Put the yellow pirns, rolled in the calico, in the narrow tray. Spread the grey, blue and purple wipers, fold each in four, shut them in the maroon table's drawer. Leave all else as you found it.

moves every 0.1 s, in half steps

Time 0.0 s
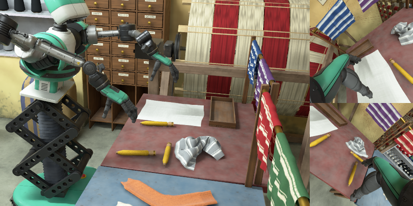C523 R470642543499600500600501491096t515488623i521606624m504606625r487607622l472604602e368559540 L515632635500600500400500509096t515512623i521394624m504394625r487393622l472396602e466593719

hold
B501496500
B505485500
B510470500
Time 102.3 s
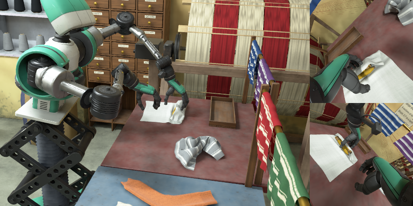C523 R498655601514599503596486525040t515519624i521574625m504574625r487575622l473577609e462611507 L531666636483598504404483524070t515495624i521411626m503410625r487410622l472408608e464577697

L488486502
L486488503
L486490503
L486492503
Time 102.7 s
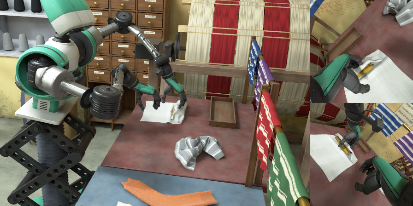C523 R498655601514599503596486525040t515519624i521574625m504574625r487575622l473577609e462611507 L528664637483599504404483524070t515495624i521411626m503410625r487410622l472408608e462576699

L486492503
L483496502
L483498502
L484502504
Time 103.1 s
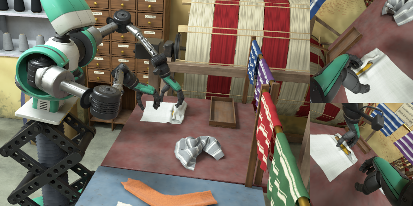C523 R498655601514599503596486525040t515519624i521574625m504574625r487575622l473577609e462611507 L525663638483599504404483524070t515495624i521411626m503410625r487410622l472408608e460576701

L484504504
L486508503
L487510500
L488512502
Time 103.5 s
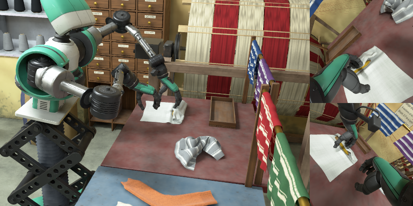C523 R498655601514599503596486525040t515519624i521574625m504574625r487575622l473577609e462611507 L522665638483598504404483524070t515495624i521411626m503410625r487410622l472408608e459576702

L488512502
L489512501
L490512503
L492510502
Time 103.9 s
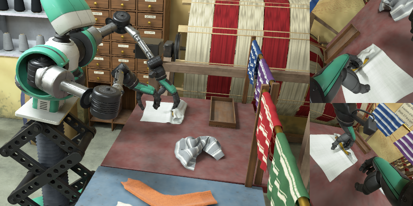C523 R498655601514599503596486525040t515519624i521574625m504574625r487575622l473577609e462611507 L520668639483598504404483524070t515495624i521411626m503410625r487410622l472408608e458577703

L492508502
L496506500
hold
L498500501
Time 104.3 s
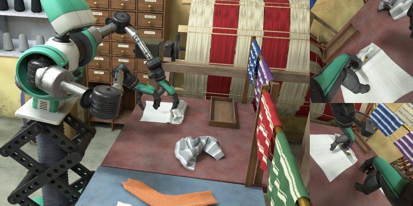C523 R498655601514599503596486525040t515519624i521574625m504574625r487575622l473577609e462611507 L519669639483598504404483524070t515495624i521411626m503410625r487410622l472408608e458578703

hold
hold
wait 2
L499500498
L498500496
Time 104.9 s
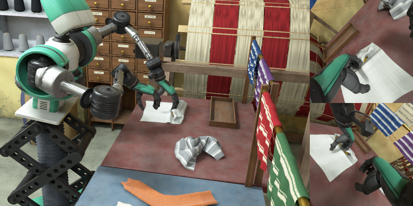C523 R498655601514599503596486525040t515519624i521574625m504574625r487575622l473577609e462611507 L519669639483598504404483524070t515495624i521411626m503410625r487410622l472408608e458578704

L497502495
L494502494
L493504490
L491504487
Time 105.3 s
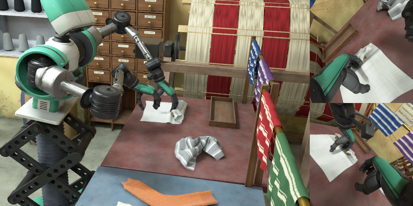C523 R498655601514599503596486525040t515519624i521574625m504574625r487575622l473577609e462611507 L518669637483598504404483524070t515495624i521411626m503410625r487410622l472408608e459578703

L493504483
L492504481
L493502479
L491502480
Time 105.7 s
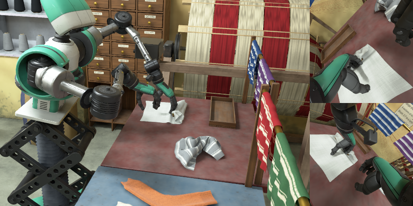C523 R498655601514599503596486525040t515519624i521574625m504574625r487575622l473577609e462611507 L516670633483598504404483524070t515495624i521411626m503410625r487410622l472408608e461577701

L493500479
L494502480
L494500480
L493502479e510506493
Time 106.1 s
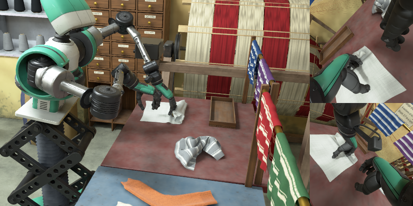C523 R498655601514599503596486525040t515519624i521574625m504574625r487575622l473577609e462611507 L515670629483598504404483524070t515495624i521411626m503410625r487410622l472408608e463577698

L493502479
L493502483
L494500485
L495500487
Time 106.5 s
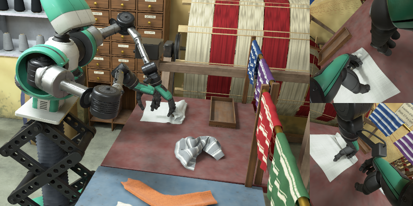C523 R498655601514599503596486525040t515519624i521574625m504574625r487575622l473577609e462611507 L514671626483598504404483524070t515495624i521411626m503410625r487410622l472408608e465578697

L497500490
L499500494
hold
hold
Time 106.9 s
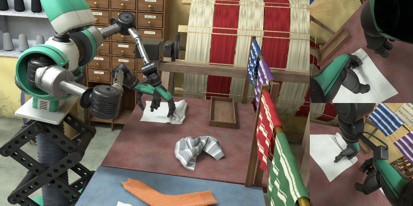C523 R498655601514599503596486525040t515519624i521574625m504574625r487575622l473577609e462611507 L514671625483598504404482524070t515495624i521411626m503410625r487410622l472408608e465577695

hold
hold
L498496501t500497500i500501500m501502500r500502500l500503501
L496492502499500498500t500494500i500506500m501507500r500505500l500507501
L493484504500500496500i500510500m500510500
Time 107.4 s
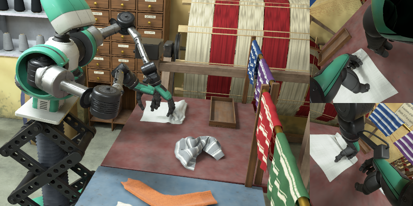C523 R498655601514599503596486525040t515519624i521574625m504574625r487575622l473577609e462611507 L513670625484599504404483524063t515492624i521414626m504414626r487413622l473414610e465577696

L490476507500502496500t500495500i500504500m500505500r500505500l500505500
L486468512499504494500t500495500i500504500m500504500r500505500l500503500
L484464520499506494500t500497500m500501500r500508500l500506500
L480464531498508492500t501491499i499506499m500503499r500503500l500501500
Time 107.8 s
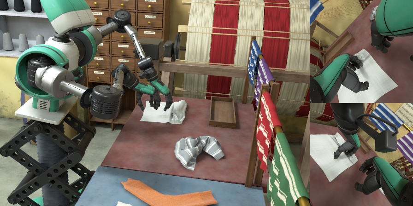C523 R498655601514599503596486525040t515519624i521574625m504574625r487575622l473577609e462611507 L511664628488599504404488527053t515487624i521419626m504420626r487421622l472420609e460576701

Rt500497500i500503500m500503500r500503500l500503500 L480468543496508493500t500499500i500501500m500501500
R497500504t500495500i500505500m500505500r500505500l500505500 L482480555496510493500t500492500i500504500m500503500
R498502508499500503500 L484492563497512495500t500503500i500499500m500500501
R498506517499498503500 L484500568497514495500t500502500
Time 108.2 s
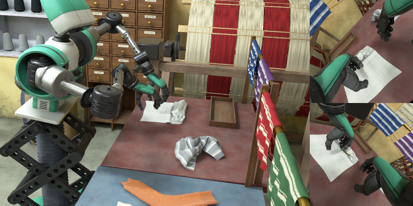C523 R497655602513599503596487525049t514515624i521579625m504579625r487579622l473581609e463611508 L507660639494600502406494534046t515483624i521422625m504421626r487420622l472418609e447579713

R497508524499498503500l500501500 L484502568497514495500m500499500
R495512532499498503500 L485502569497514495500e406586553
R495514537500498504500 L482502568497514495500
R492518540498496505500 L484502568497514495500
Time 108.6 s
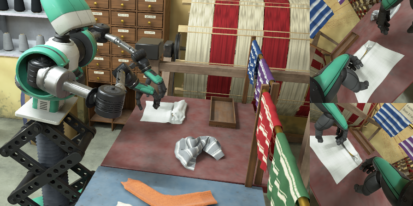C523 R496658608510599503596490526050t514514624i521579625m504579625r487580622l472582609e465613513 L504661653499600500410499543049t515485624i521421625m504421626r487420622l472418609e428596724

R493516542498496505500 L486502567497514495500
R493518542498496505500e514504543 L484504568499514494500
R494518540e512504539 L485506565499514494500
R495520537499498503500 L487512557499512494500
